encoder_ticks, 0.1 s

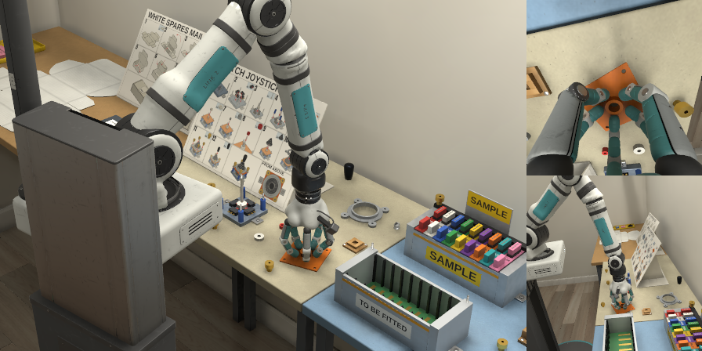R joints 22 41 126 0 13 -128, 424 -148 818, 0 0 -100, -27 96 0, 36, tips 0 -25 146, 24 -8 146, 15 21 146, -16 22 146, -24 -8 146. Torso joints 746. Base. Camera -980 -1042 2034, 69 50 -52, 59 -81 0
2300,2513,3479,2047,2199,594,36,0,-25,146,24,-8,146,15,21,146,-16,22,146,-24,-8,146,746,0,0,2048

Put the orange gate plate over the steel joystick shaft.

2300,2514,3478,2049,2199,592,17,0,-17,143,12,-4,141,8,12,141,-9,13,141,-13,-4,141,746,0,0,2048
